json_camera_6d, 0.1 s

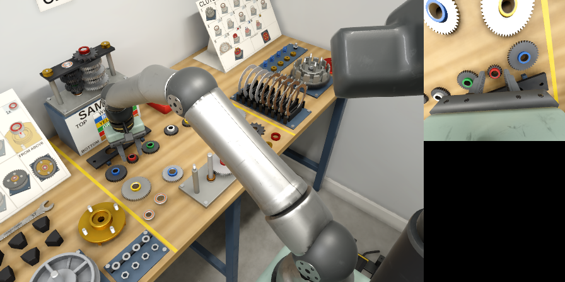R -254 41 1101, 4 72 69, -88 36 -32, 42. Base. Camera 816, -3 -72 -70
{"arm": {"position": [-0.254, 0.041, 1.101], "rotation": [0.481, 0.595, -0.644, -0.876, 0.359, -0.323], "gripper": 0.042}, "base": [0.000, 0.000, 0.000]}

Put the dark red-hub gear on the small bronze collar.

{"arm": {"position": [-0.255, 0.044, 1.104], "rotation": [0.481, 0.596, -0.642, -0.876, 0.359, -0.323], "gripper": 0.042}, "base": [0.000, 0.000, 0.000]}
